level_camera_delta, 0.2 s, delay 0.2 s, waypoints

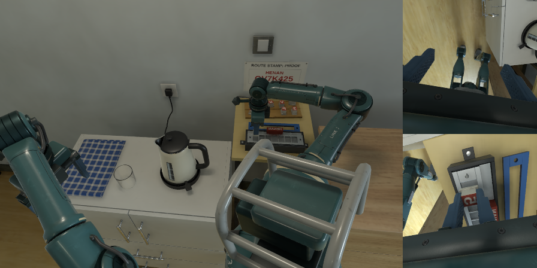R 154 834 769, 0 100 0, 13 0 99, 22. L -358 534 326, 0 100 0, 48 0 88, 110. Base. Camera 934, -6 74 67, 100 8 0

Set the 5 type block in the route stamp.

R500523500500501500479 L501500500 B500500500
